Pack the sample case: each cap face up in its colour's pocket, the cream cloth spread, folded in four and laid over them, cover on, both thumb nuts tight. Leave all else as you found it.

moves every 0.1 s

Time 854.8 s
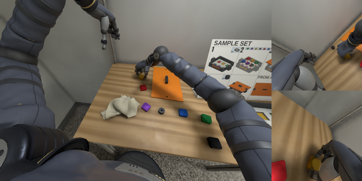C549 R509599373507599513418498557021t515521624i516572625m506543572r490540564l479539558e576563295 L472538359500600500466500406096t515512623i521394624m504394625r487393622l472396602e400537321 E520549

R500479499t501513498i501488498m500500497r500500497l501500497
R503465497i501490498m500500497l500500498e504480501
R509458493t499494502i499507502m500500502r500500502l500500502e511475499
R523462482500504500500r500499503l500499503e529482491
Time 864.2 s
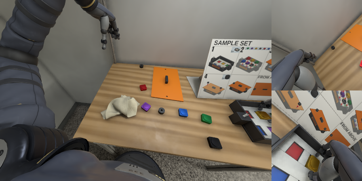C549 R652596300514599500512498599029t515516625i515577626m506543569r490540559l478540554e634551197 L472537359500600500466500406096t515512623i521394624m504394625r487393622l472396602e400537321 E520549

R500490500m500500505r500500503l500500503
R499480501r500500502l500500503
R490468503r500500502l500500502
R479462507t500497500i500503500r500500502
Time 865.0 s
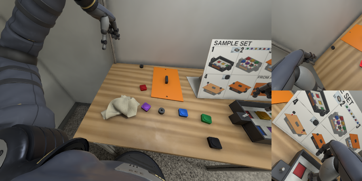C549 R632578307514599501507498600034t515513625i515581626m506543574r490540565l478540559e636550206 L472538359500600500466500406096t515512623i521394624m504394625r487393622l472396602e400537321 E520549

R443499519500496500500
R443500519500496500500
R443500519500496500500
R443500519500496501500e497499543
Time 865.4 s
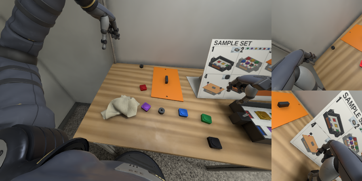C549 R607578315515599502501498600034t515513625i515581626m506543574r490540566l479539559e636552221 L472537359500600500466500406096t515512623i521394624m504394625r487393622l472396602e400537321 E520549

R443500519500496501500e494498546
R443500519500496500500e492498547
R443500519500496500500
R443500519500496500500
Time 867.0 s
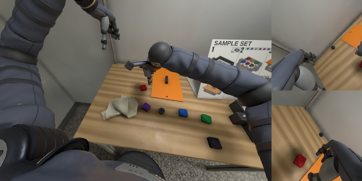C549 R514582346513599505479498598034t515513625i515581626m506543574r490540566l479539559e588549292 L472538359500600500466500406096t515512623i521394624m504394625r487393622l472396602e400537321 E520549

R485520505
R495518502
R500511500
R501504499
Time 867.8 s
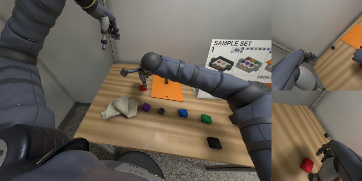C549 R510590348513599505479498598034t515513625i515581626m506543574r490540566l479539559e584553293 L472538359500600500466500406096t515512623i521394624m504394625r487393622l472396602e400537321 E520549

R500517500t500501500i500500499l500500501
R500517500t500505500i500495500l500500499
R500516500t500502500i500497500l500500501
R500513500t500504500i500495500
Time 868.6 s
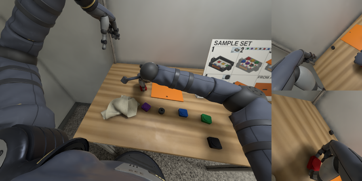C549 R510600348514599505480498598023t515520625i515573625m506543574r490540566l478539560e584558293 L472538359500600500466500406096t515512623i521394624m504394625r487393622l472396602e400537321 E520549

R500498500t501509498i501491498m500500497r500500498l501500497
R500490500t501513497i502486497r500500497
R501478500m500500497r500500497
R506463497t501514497i502486497m500500497r500500497l501500497
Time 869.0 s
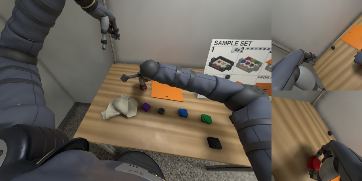C549 R510595348514599504480498598021t515522624i516572625m506543571r490540563l479539557e584556293 L472538359500600500466500406096t515512623i521394624m504394625r487393622l472396602e400537321 E520549

R514454494i501486497m500500497r500500497e512474496 Le500500500
R531461489500502500500m500500497r500500497e526477488
R547473483500504500500m500500497r500500497l500500498
R557486480500505500500
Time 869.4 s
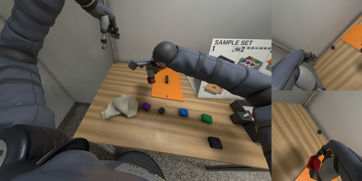C549 R522579343514599505482498598020t515522624i515572625m506544567r490540560l479539554e595546288 L472537359500600500466500406096t515512623i521394624m504394625r487393622l472396602e401536321 E520549

R559493479500505500500m500500497r500501497l500501498
R559499478499504500500
R559500478499504500500e545504458
R559500478500505500500m500501498r499501499l500501499e542502454
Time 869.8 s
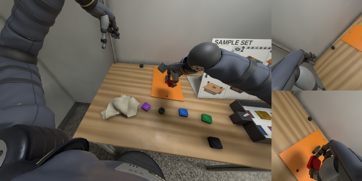C549 R544577335513599504488498599020t515522624i515572625m506544564r490540557l479540552e614548272 L472537359500600500466500406096t515512623i521394624m504394625r487393622l472396602e400536321 E520549

R559500478500505500500e536502452
R558500478499504499500e533503449
R559500479499504499500r500502499l500501499e529502447
R558500479500504500500
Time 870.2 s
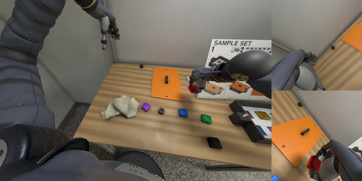C549 R573578325514599503496498600021t515522624i515572625m506545563r490541557l478541551e629550250 L472538359500600500466500406096t515512623i521394624m504394625r487393622l472396602e400537321 E520549

R558500479500504500500
R559499479499505500500
R559499479499505500500
R558500479500505499500
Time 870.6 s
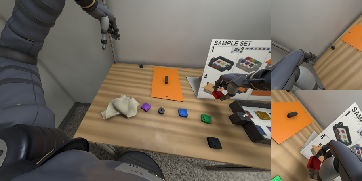C549 R598578316514599501502498600021t515522624i515572625m506545563r490543556l478542551e636551227 L472538359500600500466500406096t515512623i521394624m504394625r487393622l472396602e400537321 E520549

R558500478500504499500
R557502479500504500500
R555505480500505500500
R546509484500504500500
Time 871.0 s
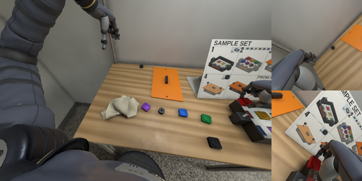C549 R623579307514599501509498600021t515522624i515572625m506545563r490543556l478542551e636551207 L472538359500600500466500406096t515512623i521394624m504394625r487393622l472396602e400537321 E520549

R535512488500503499500
R524519491
R516524494
R508524497
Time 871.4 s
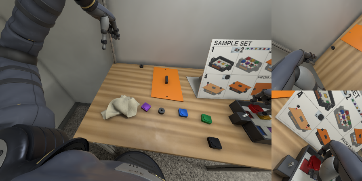C549 R634587302515599500511498599021t515522624i515572625m506545563r490543556l478542551e635551199 L472538359500600500466500406096t515512623i521394624m504394625r487393622l472396602e400537321 E520549

R502520499t500513498
R499511500
R499503500
hold
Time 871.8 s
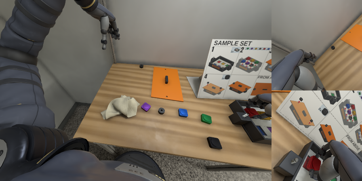C549 R635593302515599500511498599021t515521624i515571625m506545563r490543556l478542551e634551199 L472538359500600500466500406096t515512623i521394624m504394625r487393622l472396602e400537321 E520549

hold
R500503501503500503500
R500506503506500505500
R500506502508500506500t501513497i502488497
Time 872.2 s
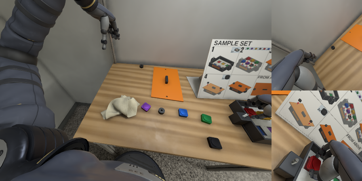C549 R635594303510599506512493599021t515521624i515571625m506545563r490543556l478542551e634551197 L472538359500600500466500406096t515512623i521394624m504394625r487393622l472396602e400537321 E520549

R500505500508500506500
R500505499t500512498
R500504500t500513497i501487497
R501502499i501486497
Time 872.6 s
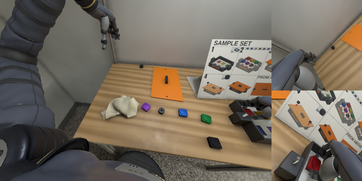C549 R635596303506599511512488599021t514521624i515571625m506545563r490543556l478542551e633551194 L472538359500600500466500406096t515512623i521394624m504394625r487393622l472396602e400537321 E520549

R502501497t501514497
R503500496
R502500497498500499500
R500501500494500496500
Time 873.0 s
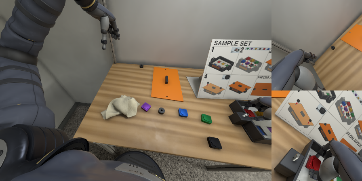C549 R636596302507599509512490599021t515522624i515572625m506545563r490543556l478542551e633550193 L472538359500600500466500406096t515512623i521394624m504394625r487393622l472396602e400537321 E520549

R498502502492500493500t500510498i501489498
R498501502493500494500t500503499i501496499
R499500502496500497500t500499500i500501500
R500498500498500499500t500498500i500502500
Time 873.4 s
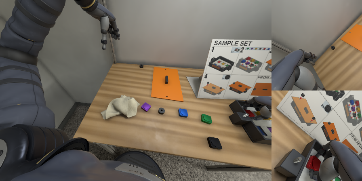C549 R635597303514599501512498599023t515520624i515573625m506545563r490543556l478542551e634552198 L472538359500600500466500406096t515512623i521394624m504394625r487393622l472396602e400537321 E520549

R501497499t500497500i500503500
R500497499t500497500i500503500
Ri500502500m500499502r500499502l500499501
Rm500499506r500500504l500498504
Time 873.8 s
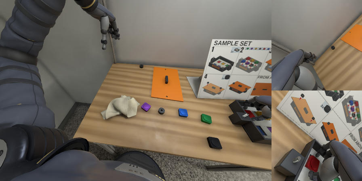C549 R635596302514599500512498599027t515517624i515576625m506544564r490542557l478541551e634552198 L472538359500600500466500406096t515512623i521394624m504394625r487393622l472396602e400537321 E520549

Ri500501500m500498507r500499503l501497504
R500499500m500499507r500498506l501499505
R500490500m500500506
R498479500m500501504r500500504l500500503
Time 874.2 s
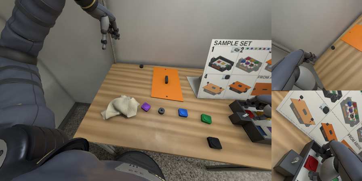C549 R635593302514599500512498599027t515517624i515577625m506543573r490540563l479540557e634552198 L472538359500600500466500406096t515512623i521394624m504394625r487393622l472396602e400537321 E520549

R490469501r500500502
R478463502t500495500i500504500r500500502l500500502
R462469503500504500500i500505500e504496518
R449479505500509500500e505497528
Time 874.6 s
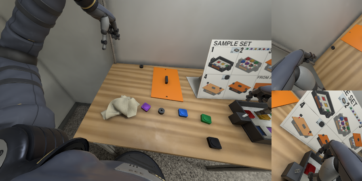C549 R623581303514599500516498599034t515513624i515580625m506543574r490540565l478539559e635551203 L472538359500600500466500406096t515512623i521394624m504394625r487393622l472396602e400537321 E520549

R442489506500510500500r500500501e505500536
R440497506499509500500e504500545
R440499506499509500500
R440500505500509500500
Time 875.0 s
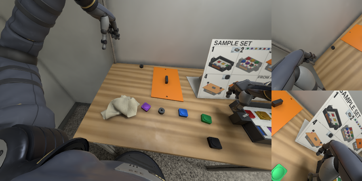C549 R598578306514599498529498596035t515512624i515581625m506543574r490540566l478539559e636550221 L472538359500600500466500406096t515512623i521394624m504394625r487393622l472396602e400537321 E520549

R440500505500509500500
R440500506500508501500e483493568 Le500500500
R440500506500508501500e476477566
R440500505500508500500e468461563
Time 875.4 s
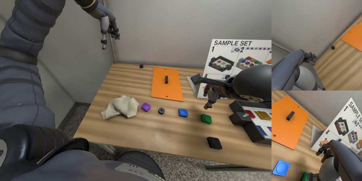C549 R572578308514599496541498591035t515512624i515581625m506543574r490540566l478539559e629546249 L472538359500600500466500406096t515512623i521394624m504394625r487393622l472396602e400537321 E520549

R440499505500509500500e461451558
R440499505500509501500e450446552
R440499505499508501500e441444544
R440499506500508501500e435443535
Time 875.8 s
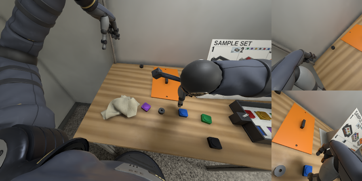C549 R546578310513599494552498586035t515512624i515581625m506543574r490540566l478539559e609524272 L472538359500600500466500406096t515512623i521394624m504394625r487393622l472396602e400537321 E520549

R440500505500509501500e428446526
R441501505500509501500e429464523
R445505505500509500500e436487523
R451509504500509501500e446505523
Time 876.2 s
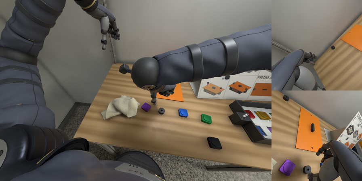C549 R522580312513599493563498577035t515512624i515581625m506543574r490540566l478539559e579508283 L472538359500600500466500406096t515512623i521394624m504394625r487393622l472396602e400537321 E520549

R461515503e460517521
R472519502500502501500e474526520
R485520501e487528516
R494518501e496521510
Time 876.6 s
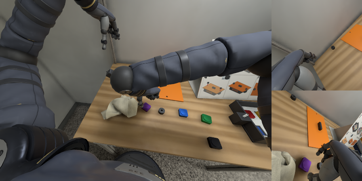C549 R512587313512599492566498575035t515512624i515581625m506543574r490540566l478539559e567517291 L472538359500600500466500406096t515512623i521394624m504394625r487393622l472396602e400537321 E520549

R499512500
hold
hold
hold
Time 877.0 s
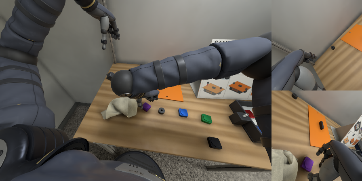C549 R511589313511599492566498575035t515512624i515581625m506543574r490540566l478539559e566520292 L472538359500600500466500406096t515512623i521394624m504394625r487393622l472396602e400537321 E520549

R500506502t500501500i500499500
R500513503t500506500i500495500r500500499e500516506
R500518502t500502500i500498500r499500500e501524508
R500518501t500505500i500496500r500500499e500520506
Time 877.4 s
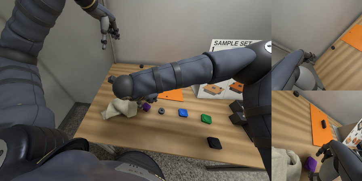C549 R511594314511599492566498575030t515516624i515578625m506543574r490540566l478539559e567526294 L472538359500600500466500406096t515512623i521394624m504394625r487393622l472396602e400537321 E520549

R500516500t500502500i500497500r500500501e499517505
R500513500t500504500i500495500e500516504
R500508500t500504500i500495500e500509502
Rt500504500i500496500e500504501
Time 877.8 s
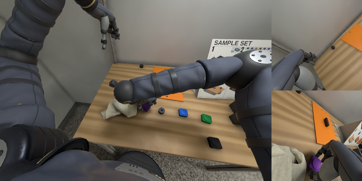C549 R511600314511599492566498575024t515520624i515573625m506543574r490540567l478539559e567532296 L472537359500600500466500406096t515512623i521394624m504394625r487393622l472396602e400537321 E520549

Rt500504500i500496500
Rt500502500i500498500r500500499
R500498499t500507499i501492499m500500498r500500498l501500499
R500490500t501512497i502487497m500500497r500500497l501500497
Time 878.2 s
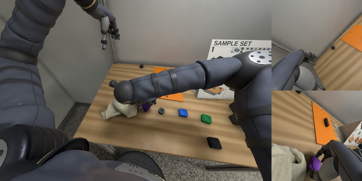C549 R511600314511599492566498575022t515521624i515572625m506543573r490540566l478539559e567532296 L472538359500600500466500406096t515512623i521394624m504394625r487393622l472396602e400537321 E520549

R500479500t501513497i502486497m500500497r500500497
R501466500t501515497i502485497m500500497r500500497
R501457499i501486497m500500497r500500497l501500498e502467489
R501453500m500500497r500500497l501501498e500457484
